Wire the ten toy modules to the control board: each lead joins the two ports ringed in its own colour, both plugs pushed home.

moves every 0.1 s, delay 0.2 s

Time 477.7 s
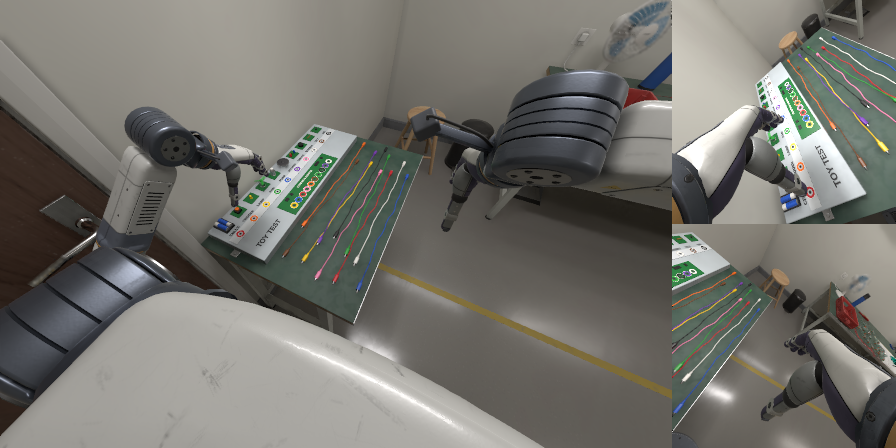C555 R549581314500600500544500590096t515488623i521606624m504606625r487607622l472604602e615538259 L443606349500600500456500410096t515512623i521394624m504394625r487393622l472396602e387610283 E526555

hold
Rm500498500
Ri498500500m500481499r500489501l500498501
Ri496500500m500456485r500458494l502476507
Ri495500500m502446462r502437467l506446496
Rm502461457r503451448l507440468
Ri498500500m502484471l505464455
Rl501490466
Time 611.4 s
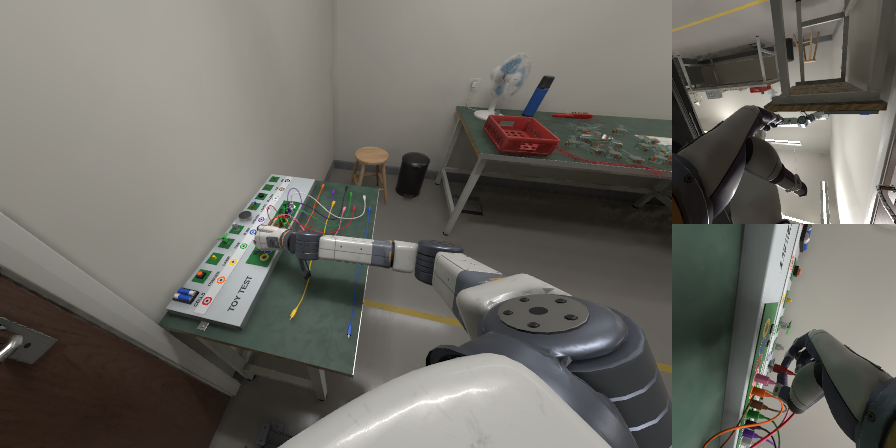C545 R440644378471544585405494471001t518534606i519556608m507545563r490542556l478542551e556612325 L430680204484430569437453438096t515512623i521394624m504394625r487393622l472396602e451624151 E470544

R500508501t501509496i501491495m500500499
R500506500
R500505499
R500506499
R501506500t501511495i502489494r499500499
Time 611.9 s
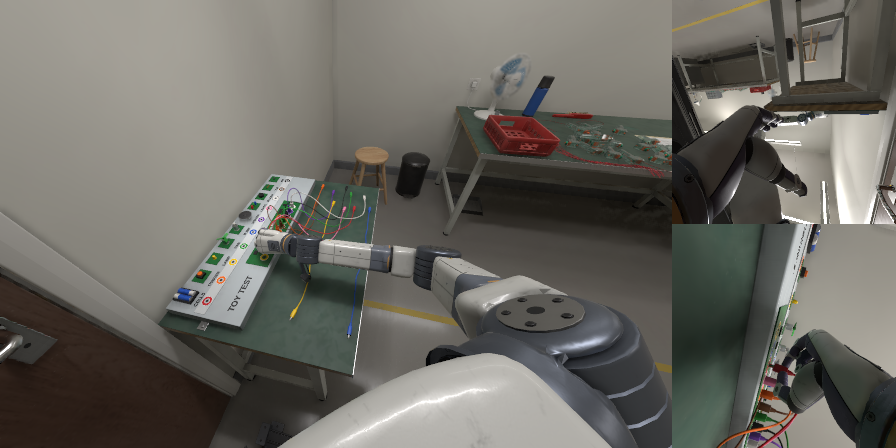C545 R440648378471543585405495471000t518535606i519556608m507545563r490543557l478542551e555615323 L430680204484430569437453438096t515512623i521394624m504394625r487393622l472396602e451624151 E470544

R500506500500501499500t502513494i503488492
Rt503514493i503486491
Rt503516491i503484489
Rt504518490i504483488
Ri504482487
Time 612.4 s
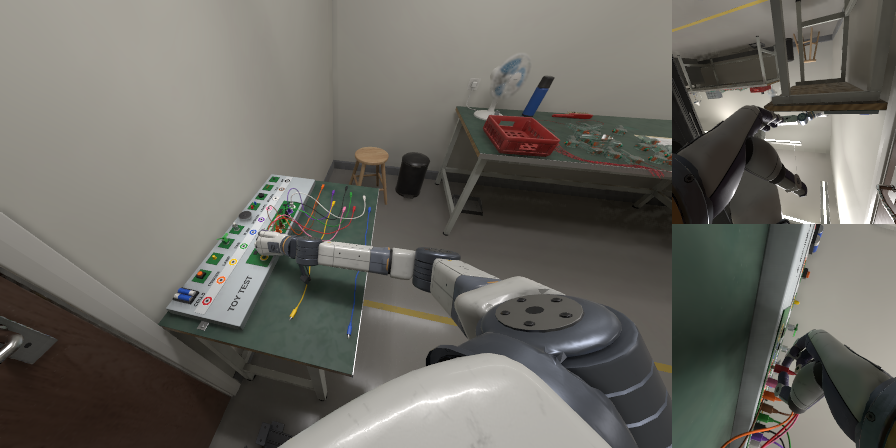C545 R440649378472543586404495471000t517535606i519556608m507545563r489543556l478542551e554615323 L430680204484430569437453438096t515512623i521394624m504394625r487393622l472396602e451624152 E470544

hold
hold
R501504501t504522486i505479483
R501506501t505523485i506478482
R502507501
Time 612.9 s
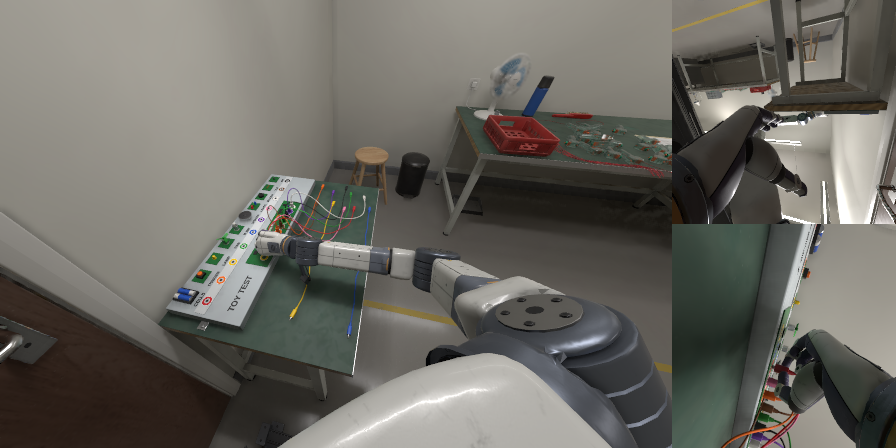C545 R440649378472543586404495471000t517535606i519556608m507545563r489543556l478542551e554615323 L430680204484430569437453438096t515512623i521394624m504394625r487393622l472396602e451624151 E470544

R502509500
R502511500
R502513501
R502512501
R502513501
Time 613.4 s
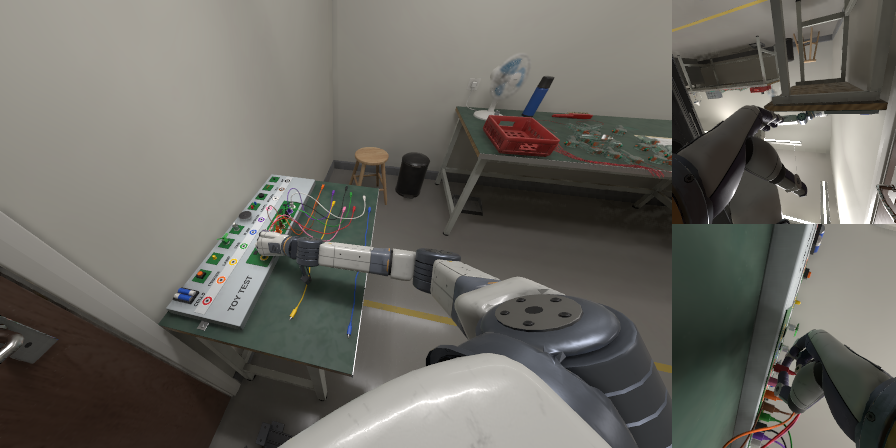C545 R440650378472543586404495471000t517536606i519556608m507545563r489543556l478542551e555616322 L430680204484430569437453438096t515512623i521394624m504394625r487393622l472396602e451624152 E470544

R503515501
R503517501499500499500
hold
R502517501
hold
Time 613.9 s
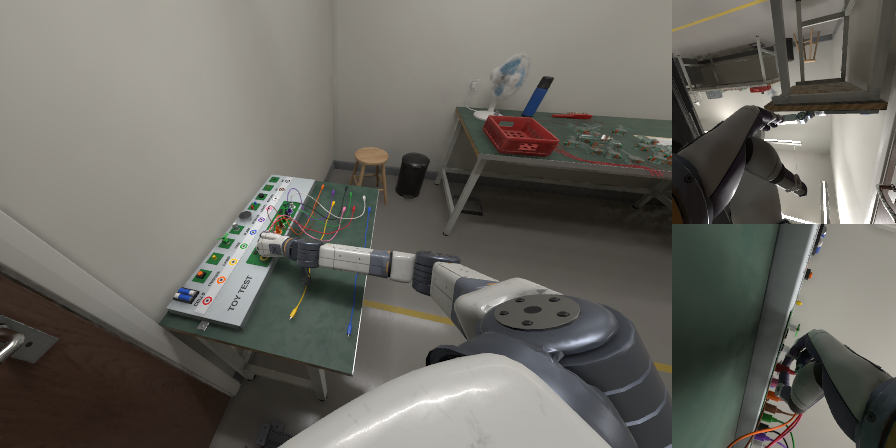C545 R440651379471542586405494471000t516536605i518556608m507545563r489543556l478542551e554617322 L430680204484430569437453438096t515512623i521394624m504394625r487393622l472396602e451625152 E470544

hold
R501510501
R501504501
R500501501
R500498501t505523485
R500498500
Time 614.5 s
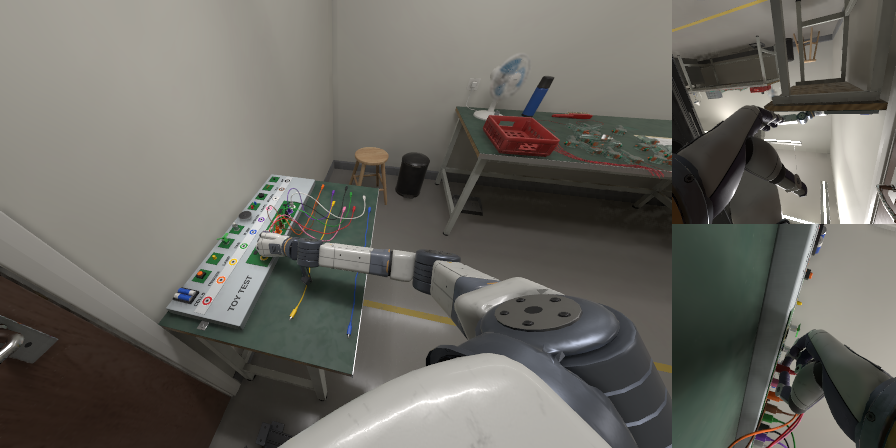C545 R441650378472544585404495471000t517536605i518556608m507545563r489543556l478542551e555616322 L430680204484430569437453438096t515512623i521394624m504394625r487393622l472396602e451624151 E470544

hold
Rt503519488i505480486l500500499
Rt502515491i503484489m500501498r500501498l500501499
Rt502513493i503486491m500501499r500501499
Rt500507497i501493496
R500500501t499500500i499500500m500499501r500499501l500499501
R500501501t500498500i500502500
R500502501t500496500i499504500
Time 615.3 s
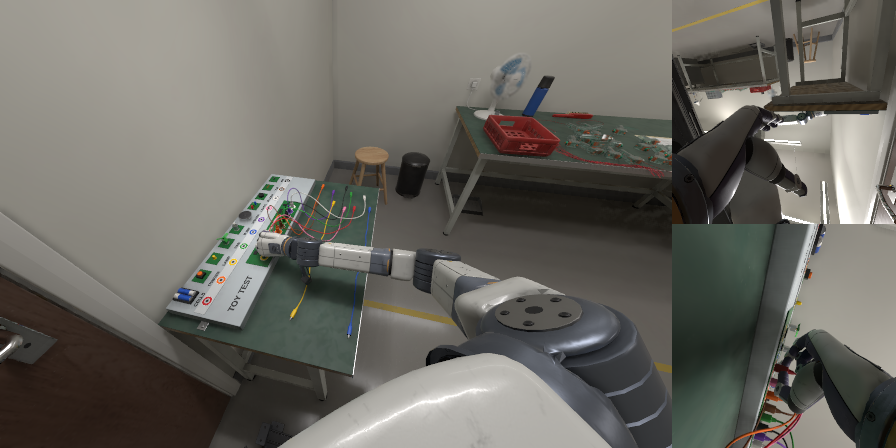C545 R441650378472544586404495471000t517535606i518556609m507546562r490544555l478543550e555616322 L430680204484430569437453438096t515512623i521394624m504394625r487393622l472396602e451624151 E470544

Rt500492501i499509499m500499503r500499502l501499502
R500501500m500498507r500497503l501499503
R500498499t500498500i499504499m500498507r500498506l501499503
R501494497t500502500m500500506r500499504l501498504
R506486491499500500500i500499500m499501505l501498503
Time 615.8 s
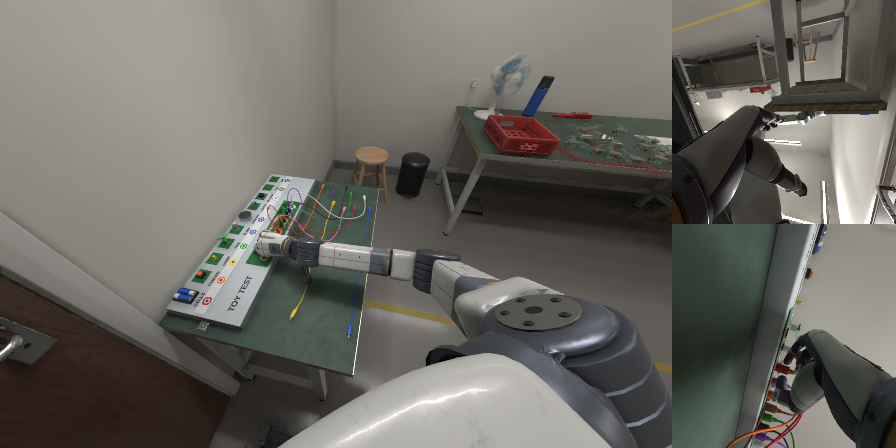C545 R441650378472544586404495471012t517527607i517566608m507543567r490540559l478541553e555616322 L430680204484430569437453438096t515512623i521394624m504394625r487393622l472396602e451624151 E470544

R514473481497501500500r500500502l501499503
R525464471491503500500m500500502r500500502
R537462462483506499500m500500501r500500502l500500502
R547468456475509498500r500500502
R552477453471510497500r500500502l500500501e542471503
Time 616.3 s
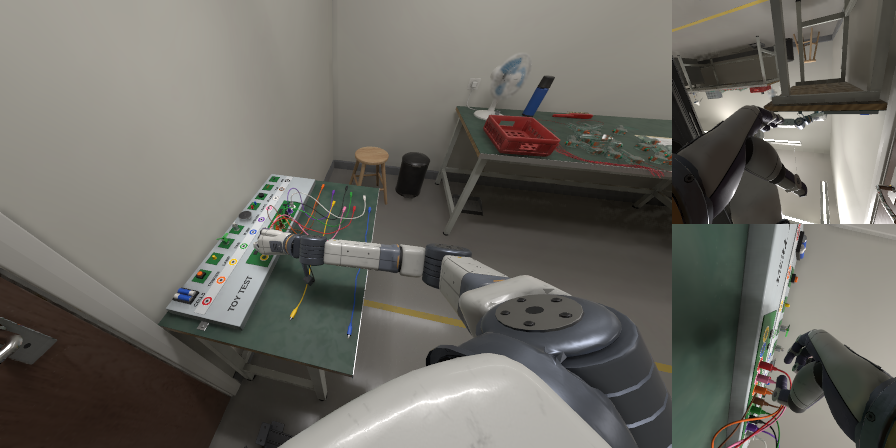C545 R447639369474550583404493474009t517530607i517565608m506543573r490540564l479539558e566610324 L430680204484430569437453438096t515512623i521394624m504394625r487393622l472396602e451624151 E470544

R554486453469511497500
R555492454468511497500
R556498453467512497500
R556503454467512497500
R556510454467511497500
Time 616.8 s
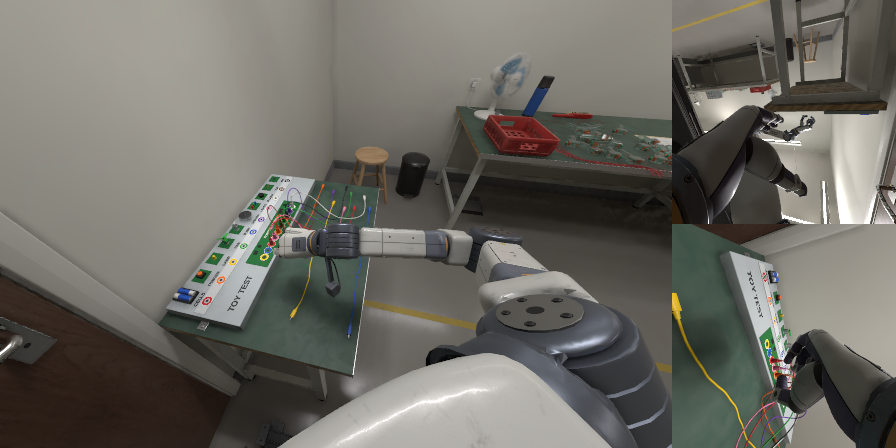C545 R473632346488584553401489495009t517530607i517565608m506543574r490540566l478539559e587597322 L430680204484430569437453438096t515512623i521394624m504394625r487393622l472396602e451624151 E470544

R555516456467511497500
R551522459470511497500
R545528464474510497500
R535530472481507498500
R524530481488504499500
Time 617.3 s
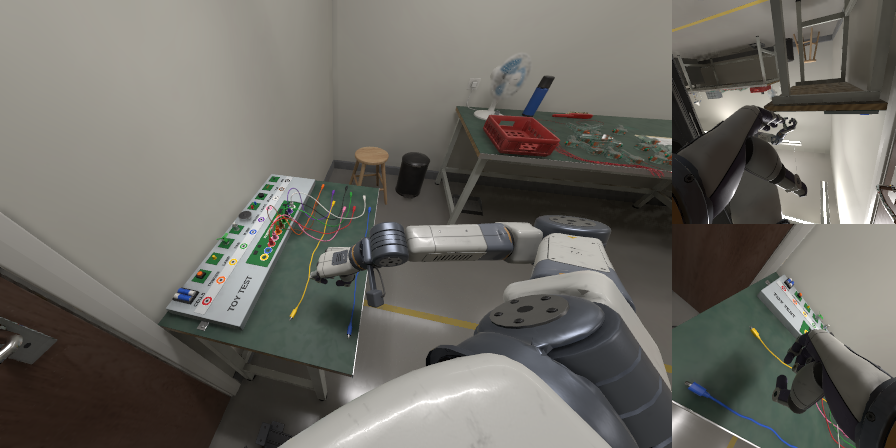C545 R496638324497599510401495516009t517530607i517565608m506543574r490540566l478539559e604583314 L430680204484430569437453438096t515512623i521394624m504394625r487393622l472396602e451624151 E470544

R513524490
R505515496
R501508499
R500503500
hold
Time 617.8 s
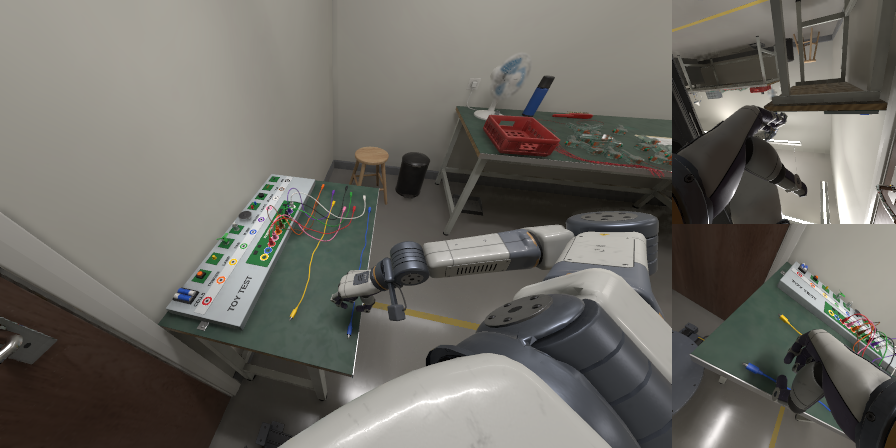C545 R507650315498600492403500522009t517530607i517565608m506543574r490540566l478539559e610576308 L430680204484430569437453438096t515512623i521394624m504394625r487393622l472396602e451624151 E470544

hold
hold
hold
R499504498496500501500
R498509494491500502500
R497515486482500504500
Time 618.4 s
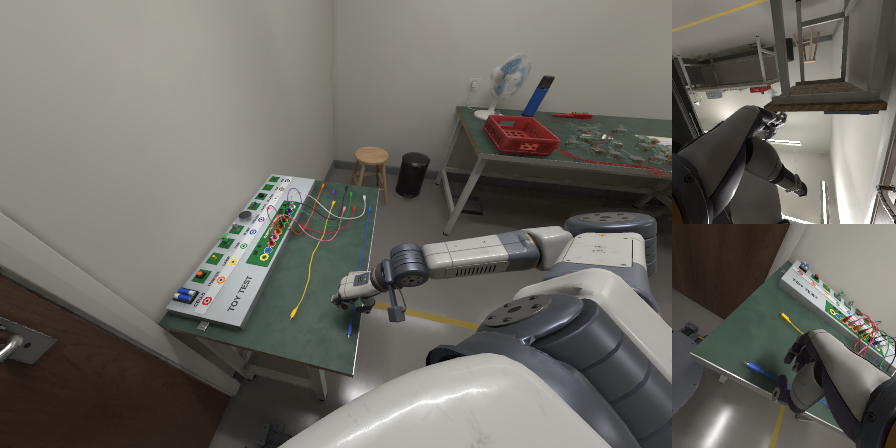C545 R507650315498600492403500522009t517530607i517565608m506543574r490540566l478539559e610577308 L430680204484430569437453438096t515512623i521394624m504394625r487393622l472396602e451624151 E470544

R497518481476501505500
R497523484478501505500
R497525489485501504500
R499520495492500502500
R500511497
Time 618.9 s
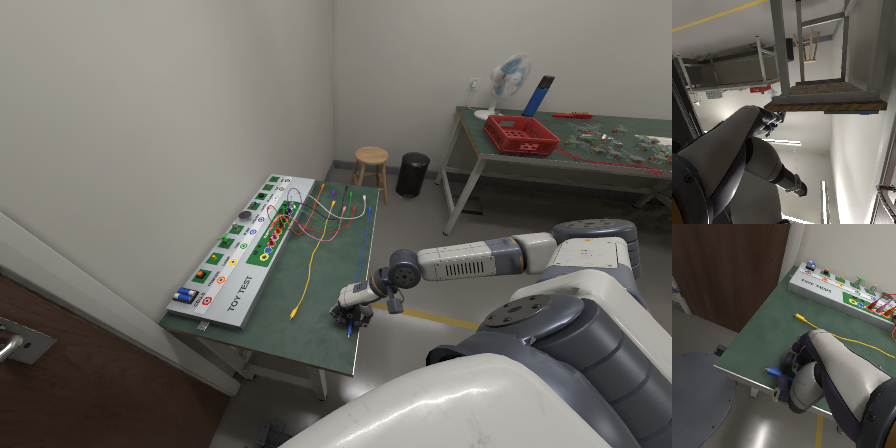C545 R505660307491592461403500523009t517530607i517565608m506543574r490540566l478539559e607583309 L430680204484430569437453438096t515512623i521394624m504394625r487393622l472396602e451624151 E470544

hold
R500502499
Rt500499500
Ri500499500
hold
Rt500504500i500495500
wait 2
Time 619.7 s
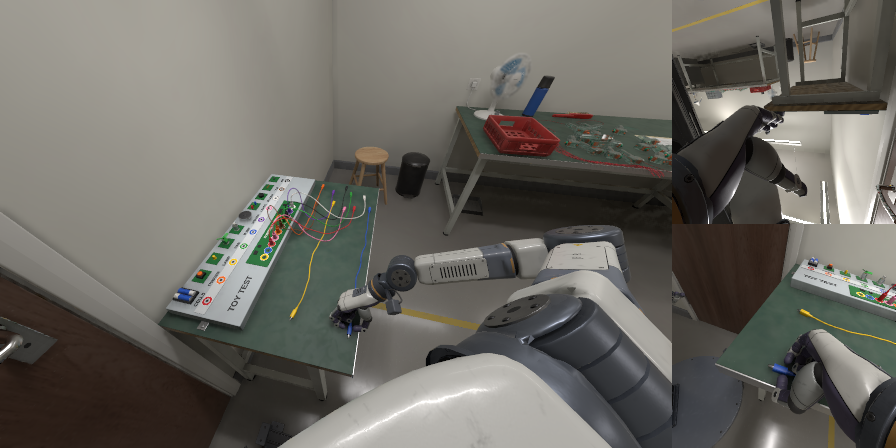C545 R505662306490591459403500523009t517530606i518564608m506543574r490540566l478539559e607585309 L430680204484430569437453438096t515512623i521394624m504394625r487393622l472396602e451624151 E470544

Rt500503500i501495500
hold
Rt500498501i501495501
Ri499500500
Rt500502499i500498498
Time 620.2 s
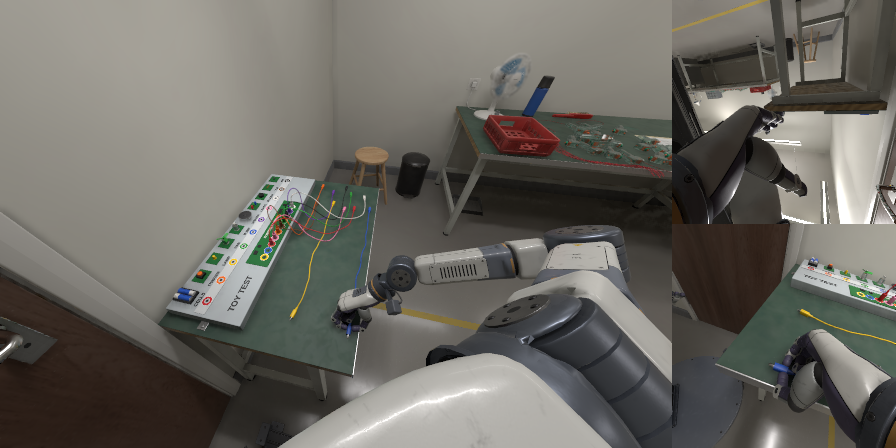C545 R505662306490591459403500523002t518533606i519558608m506543574r490540566l478539559e607585309 L430680204484430569437453438096t515512623i521394624m504394625r487393622l472396602e451624151 E470544

Rt501506497i501495496m500500497r500500497l501501498
R501501500t501508497i502492496
R500499500i501493497m500500497r500500497l501501497
R500495500t500505499i501495498m500500497r500500497
R497485503501500500500t500504499i500496498m500500497l500500498
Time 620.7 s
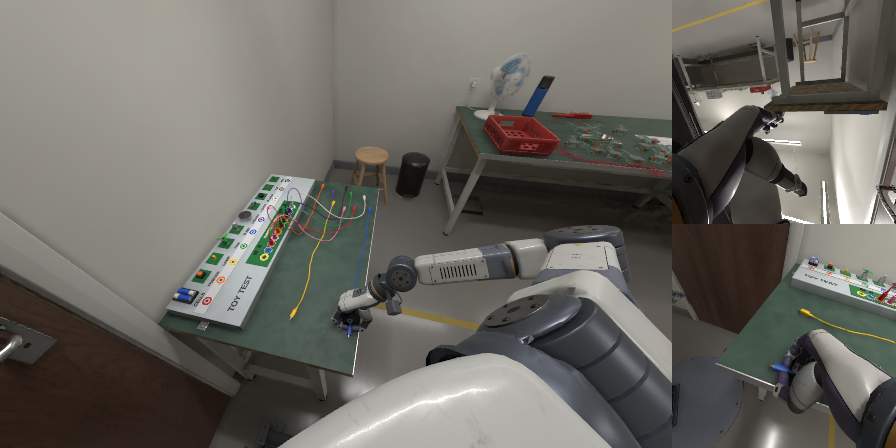C545 R505663306490591459403500523000t518535605i519556607m506543571r490540563l479539557e607585309 L430680204484430569437453438096t515512623i521394624m504394625r487393622l472396602e451624151 E470544

R491469508502500500500t500502499i500497499m500500497r500500497l500500498
R482458516508498501500m500500497l500500498
R472452525517496501500m500500497r500501497l500501498
R463455533525494502500l500501498e481507518
R456461538530493502500m500501498
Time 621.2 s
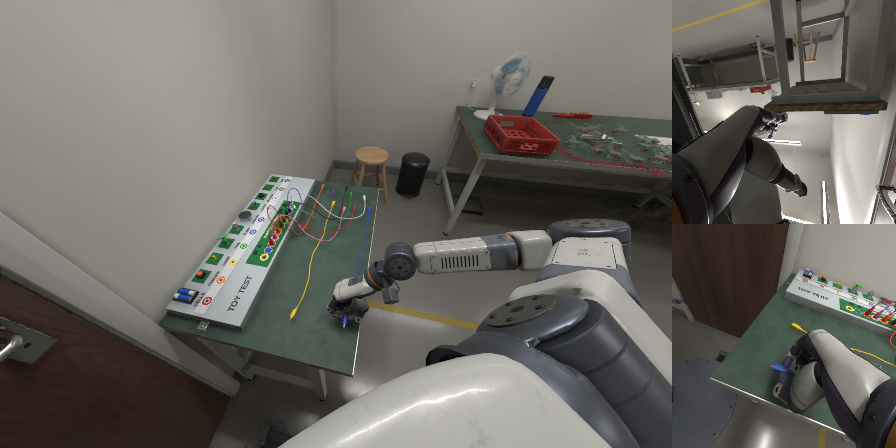C545 R499648312491594468402497520000t518535606i519557608m506543566r490540559l479540553e606582312 L430680204484430569437453438096t515512623i521394624m504394625r487393622l472396602e451624151 E470544

R453469541533492502500
R451475543535492503500t500503499i501495498m500501499r500501499l500501499
R451480544535492503500t500504498i501495497m500501499
R451486543536491503500t500505498i501494497r500501499
R450491544537491502500t500506497i501493496r500501499
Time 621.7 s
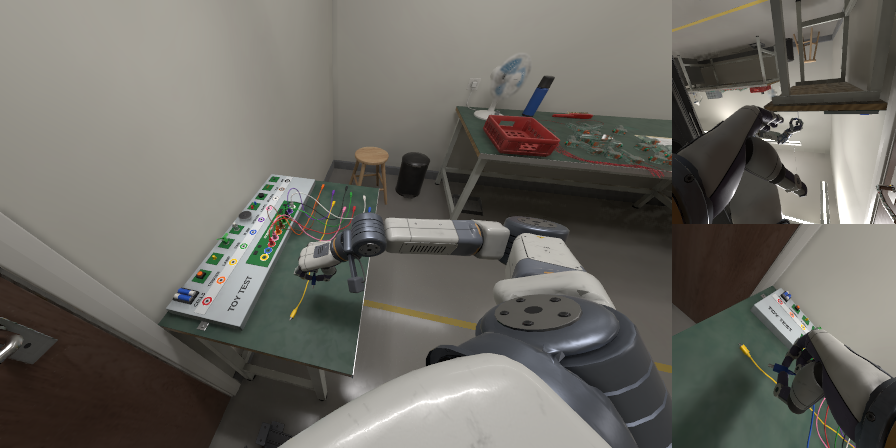C545 R479634332489598515401488505001t518535606i519556608m506545564r490541557l478541552e593591320 L430680204484430569437453438096t515512623i521394624m504394625r487393622l472396602e451624151 E470544

R448497545538491502500t501507497
R449503545537491503500i502492495r499501499
R449510544537491503500t501509496i502491495
R453518541534491502500
R459526535529493502500
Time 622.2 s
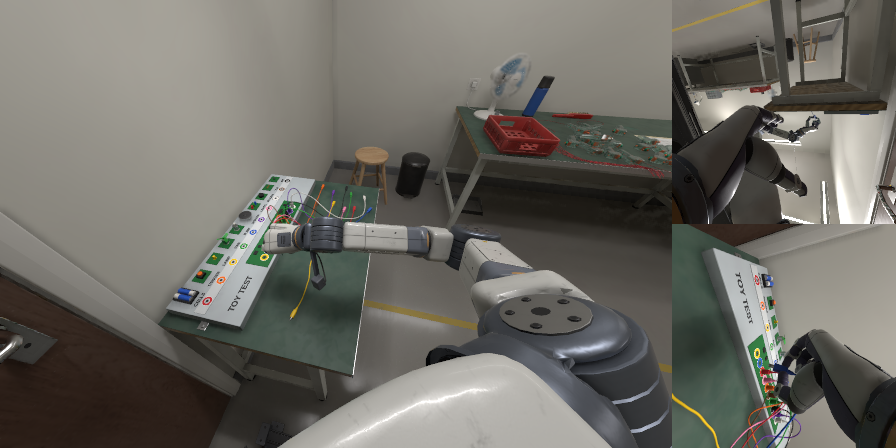C545 R452631358478568570403489481001t518535606i519556608m506545563r490543556l478542551e568604327 L430680204484430569437453438096t515512623i521394624m504394625r487393622l472396602e451624151 E470544

R470530527521495502500
R482531516511497501500
R492525508504498500500
R498516502
R500508500t501506498i501493497
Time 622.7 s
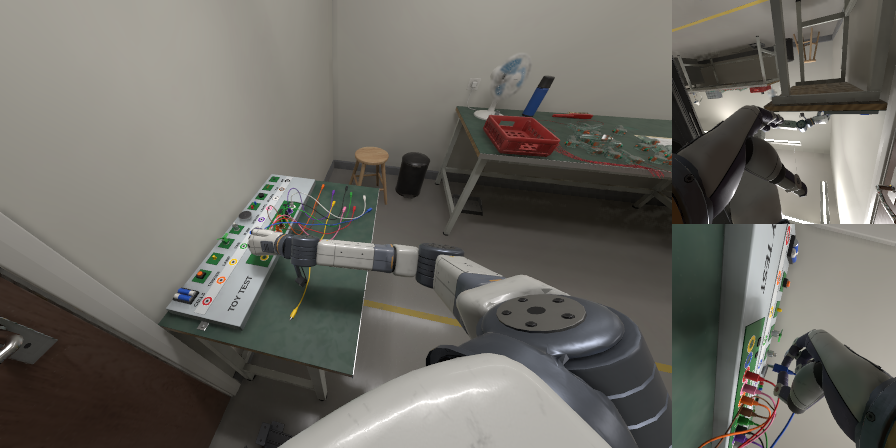C545 R438641371472544585404494471001t518535606i519556608m506545563r489543556l478542551e556614323 L430680204484430570437453438096t515512623i521394624m504394625r487393622l472396602e451624151 E470544

Rt500503499i500495498
R500501500
hold
Rr500500501
hold
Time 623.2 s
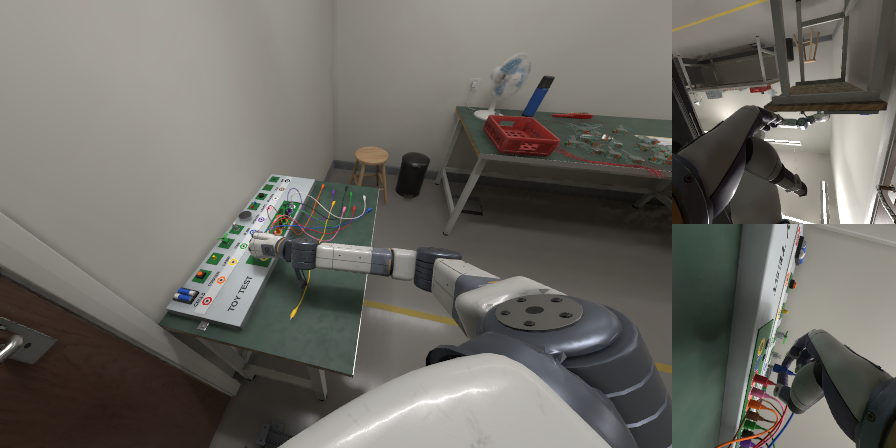C545 R438643371471544585405494471001t518534606i519556608m506545563r490543556l478542551e555615322 L430680204484430569437453438096t515512623i521394624m504394625r487393622l472396602e451624151 E470544

hold
R500506501501500500500t501507497i502494496m500500501
R500511501t501509496i502492495
R500513501r500500499
R500509500i501491495m500500499
R501506500
R501504500
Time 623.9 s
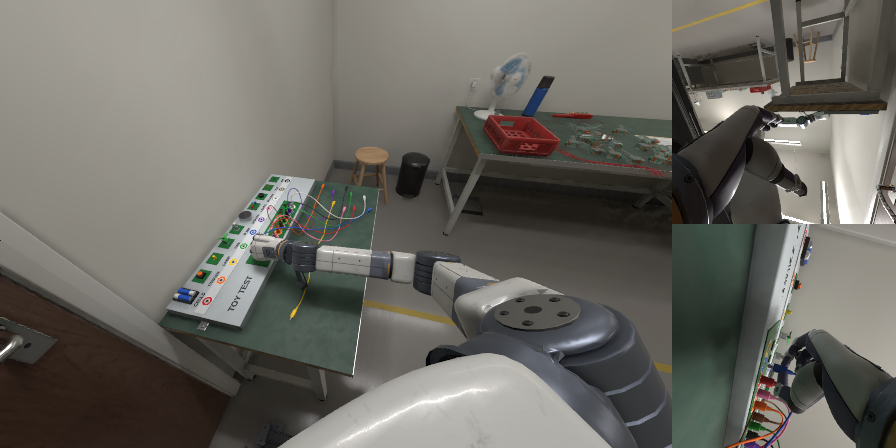C545 R438647371471544585405495471001t518535606i520556608m506545564r490543556l478542551e555617321 L430680204484430569437453438096t515512623i521394624m504394625r487393622l472396602e451624151 E470544

R501506500
R501507500t502510495i501489493
Rt502512494i501488492
R501505500t503514493i502486491
Rt503515492i502484489
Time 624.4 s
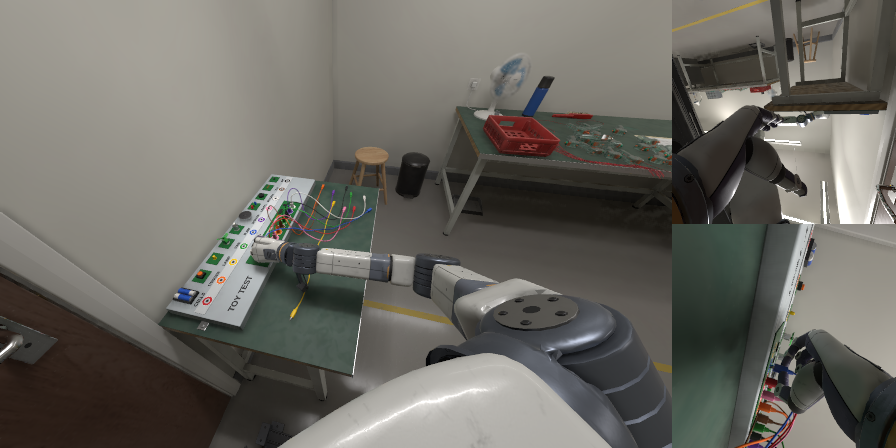C545 R438648371471543585405495471000t517535606i520556608m506545563r490543556l478542551e555618320 L430680204484430569437453438096t515512623i521394624m504394625r487393622l472396602e451625152 E470544

Rt504517491i503483488
Rt504518490
hold
Ri504482488
R500505500t505522486i505479483
R501506500t505523486i506478483
R501508500
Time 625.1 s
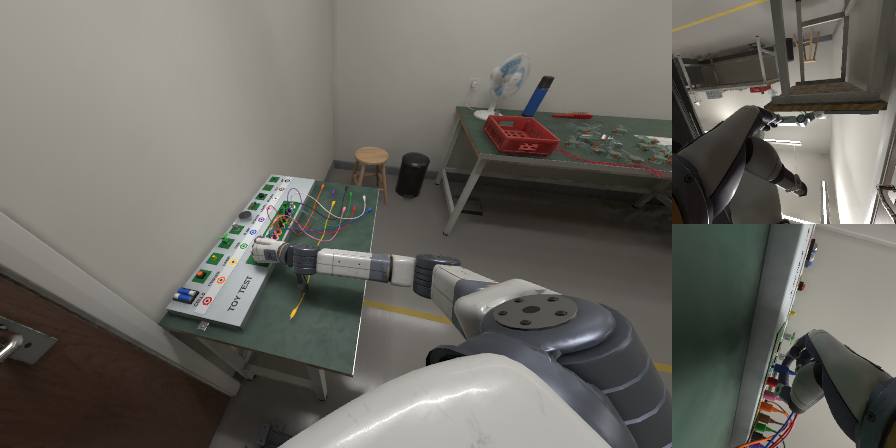C545 R439649371471543585405495471000t517535606i519556608m506545563r490543556l478542551e555618320 L430680204484430569437453438096t515512623i521394624m504394625r487393622l472396602e451625152 E470544

R501510500
R501512500
R502513500
R502513501
R502513501
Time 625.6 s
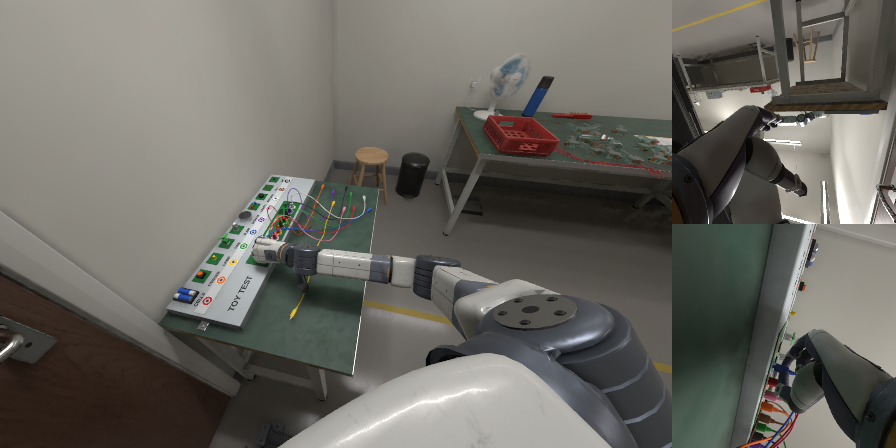C545 R439650371471543586405494470000t517536606i518556608m506545563r490543556l478542551e555619319 L430680204484430569437453438096t515512623i521394624m504394625r487393622l472396602e451625152 E470544

R502516501
R502517501t504523485i505478483
R502517501
R502517502
hold
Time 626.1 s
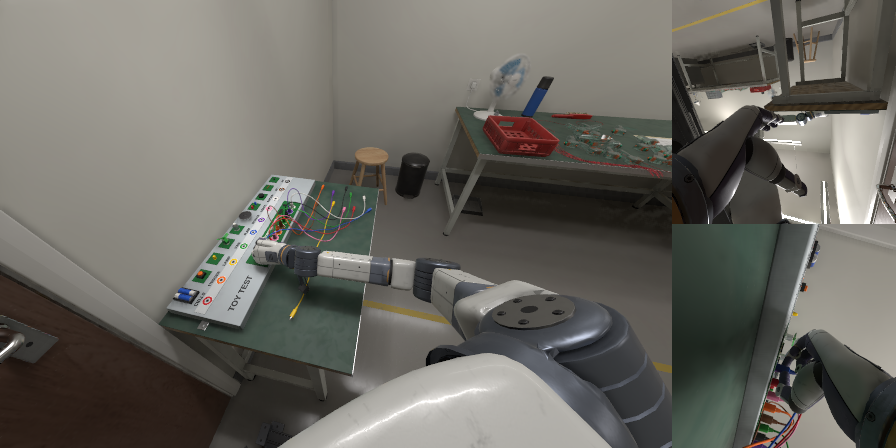C545 R439651372471542586405494470000t515537605i518557608m506545563r490543556l478542551e554620319 L430680204484430569437453438096t515512623i521394624m504394625r487393622l472396602e451625152 E470544

hold
R501509501
R500504501
R499501501
R499498501
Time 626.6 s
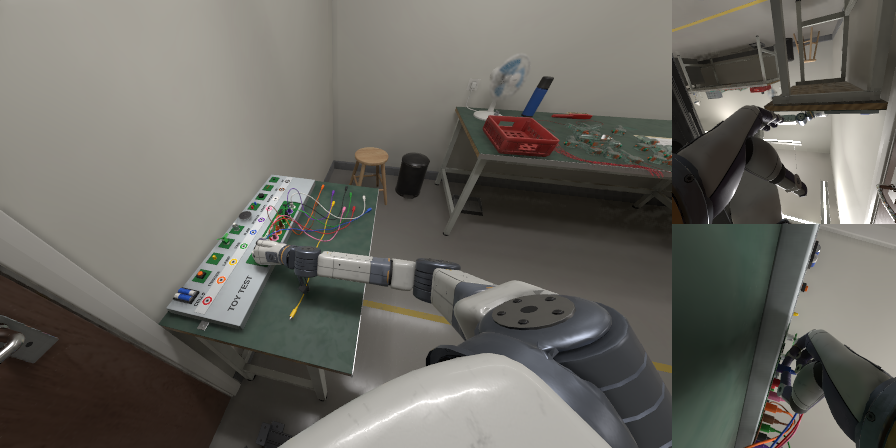C545 R439651371471543585405494471000t514537605i519557609m506545563r490543556l478542551e555619319 L430680204484430569437453438096t515512623i521394624m504394625r487393622l472396602e451625152 E470544

R499498501
hold
hold
R499500501t502512493i502487492
Rt499500500i500499500
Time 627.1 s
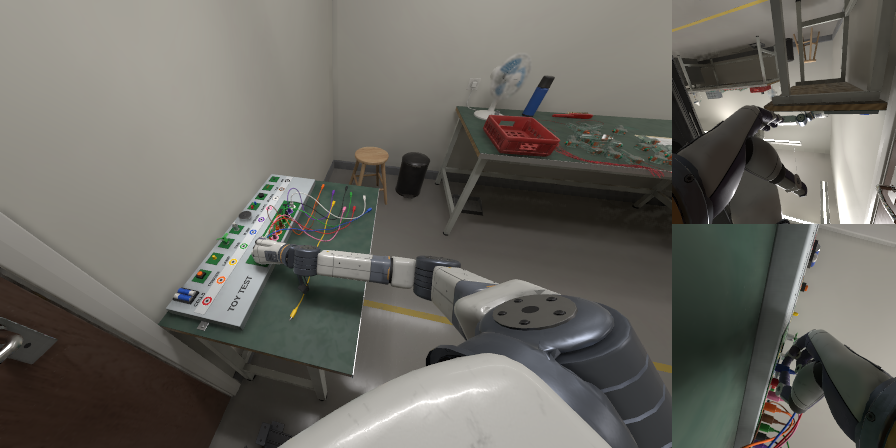C545 R439650371471544585405495471000t516537605i519556609m506545563r490543556l478542551e555619319 L430680204484430569437453438096t515512623i521394624m504394625r487393622l472396602e451624151 E470544

R500502501t499498500i499502500
R500503501t499496500i498504500
R500502501t500493501i498509499m500499503r500499502l500499501
R500500500t501492501m500499507r500497503l500500503
R500496498t502498501i499504499m500498507r500498506l500499504
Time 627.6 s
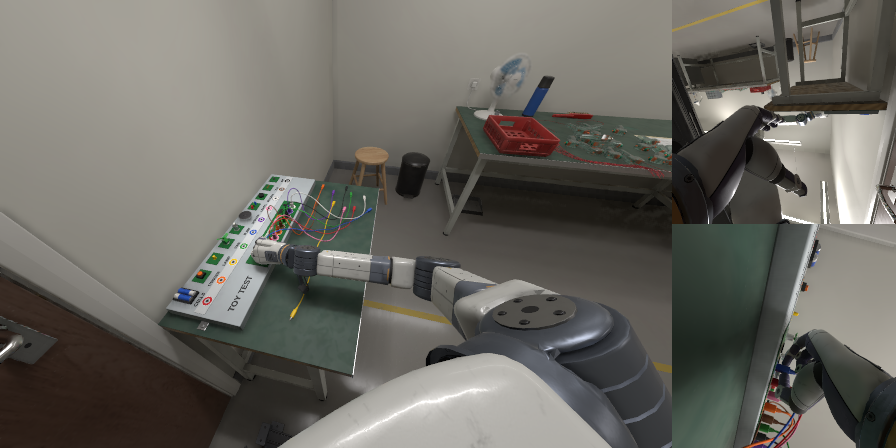C545 R439651371471543585405495471007t515532606i518562609m506545563r490542557l478541551e555619319 L430680204484430569437453438096t515512623i521394624m504394625r487393622l472396602e451624151 E470544

R502491496m500500506r500499504l501497504
R505480489498501500500i500499500m500500505l501498504
R510468481495503500500r500500502l501499504e514486510
R518460471484508501500r500500502
R526460463473514501500r500500502
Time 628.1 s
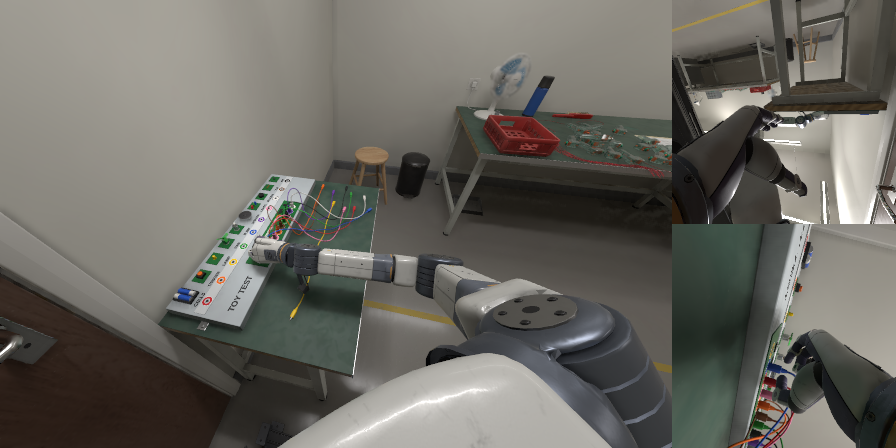C545 R441644367473546585404494472010t517529607i517565608m506543573r490540562l478539558e558616321 L430680203484430570437453438096t515512623i521394624m504394625r487393622l472396602e451624151 E470544

R530468459464518501500r500500502
R532480459461520501500r500500502
R532492461460521501500
R532501462460521501500
R531510463460521501500
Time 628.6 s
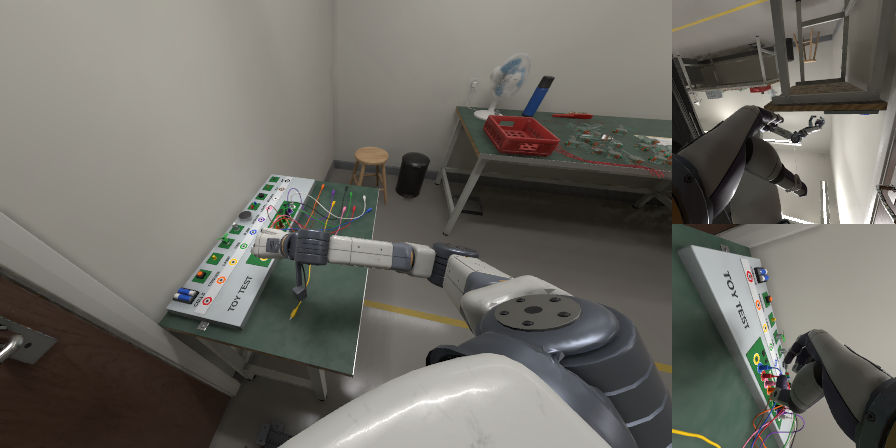C545 R455632347490584554401485506010t517530607i517565608m506543574r490540566l479539559e564613322 L430680204484430569437453438096t515512623i521394624m504394625r487393622l472396602e451625151 E470544

R530519465461520501500
R527529468466518501500
R523534474473515501500
R515533482483509500500
R508528491492504500500
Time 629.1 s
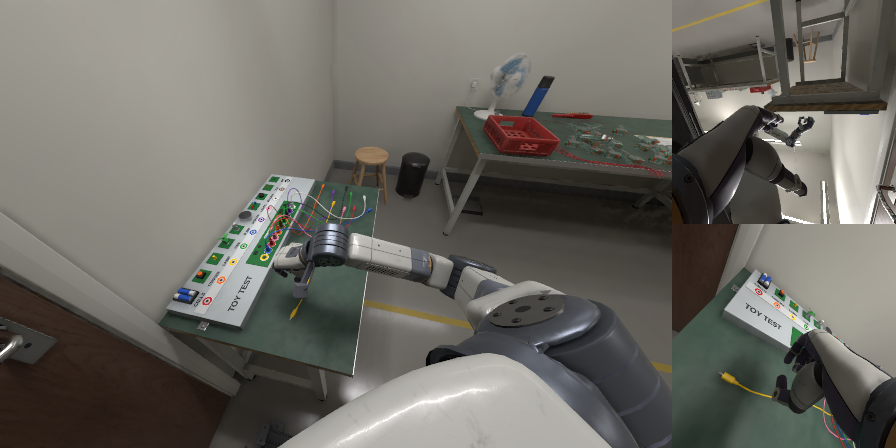C545 R469642329496600500409497542010t517530607i517565608m506543574r490540566l479539559e572617314 L430680204484430569437453438096t515512623i521394624m504394625r487393622l472396602e451624151 E470544

R503519496
R501510499
hold
R500501500
hold
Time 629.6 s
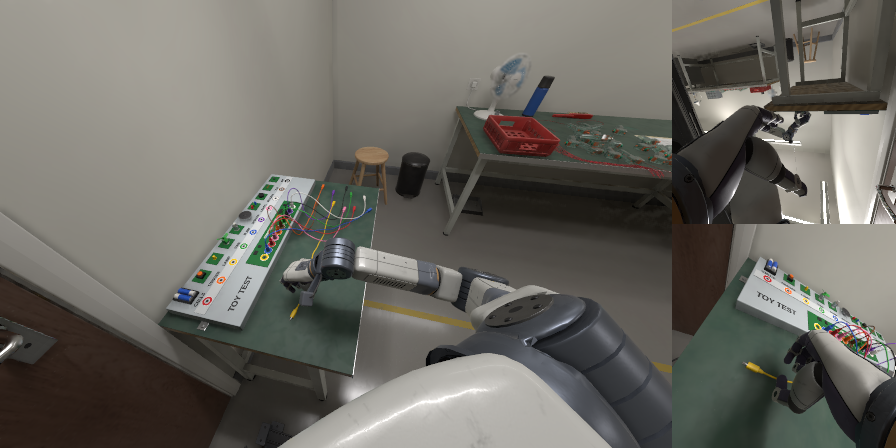C545 R471651326496600493411500545010t517530607i517565608m506543574r490540566l479539559e575619310 L430680204484430569437453438096t515512623i521394624m504394625r487393622l472396602e451625151 E470544

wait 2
R499504497496500501500
R497509494492499503500
R494515487483498507500
R491518482477497511500
R492523484479498510500
R494525490486498507500
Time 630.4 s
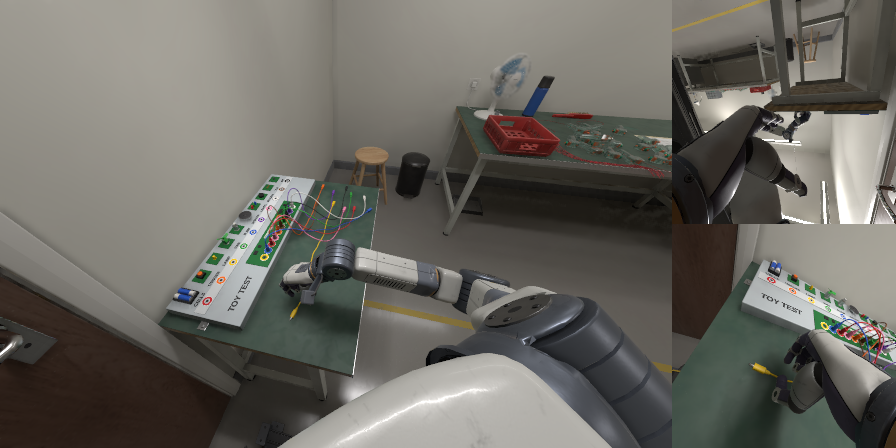C545 R470654323492598482410501544010t517530607i517565608m506543574r490540566l479539559e576620309 L430680204484430569437453438096t515512623i521394624m504394625r487393622l472396602e451625151 E470544

R497520495493499504500
R499511498
hold
hold
hold
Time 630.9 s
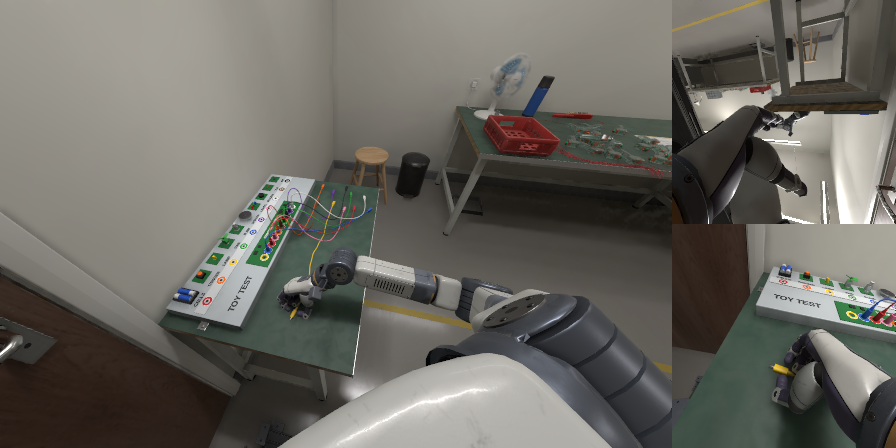C545 R467662318482590461409500542010t517529606i517565608m506543574r490540566l479539559e577622305 L430680204484430569437453438096t515512623i521394624m504394625r487393622l472396602e451625151 E470544

R500502500500500499500t501504500i501495500
Rt500505500
Ri500495500
R501502499i500495500
Ri501495500
Rt500497500i501495500
